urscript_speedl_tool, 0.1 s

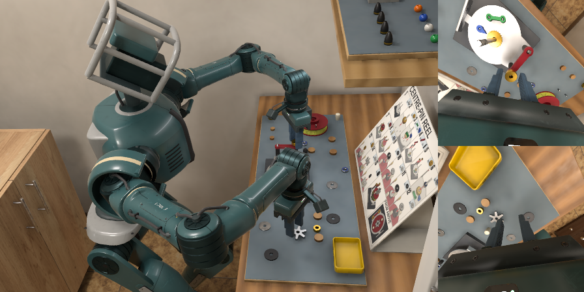R 97 872 783, 0 100 0, -62 0 -79, 33. L 145 859 1119, -1 100 -1, -27 1 96, 34. Base. Camera 976, -7 60 79, 99 11 0

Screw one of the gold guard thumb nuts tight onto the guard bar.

speedl(in_tool([0.000, 0.000, 0.000, 0.00, 0.00, 0.00]), a=5) # right
rq_move(179) # right
speedl(in_tool([0.000, 0.000, 0.000, 0.00, -0.04, -2.11]), a=5) # left
rq_move(175) # left
set_base([0.000, 0.000, 0.00])
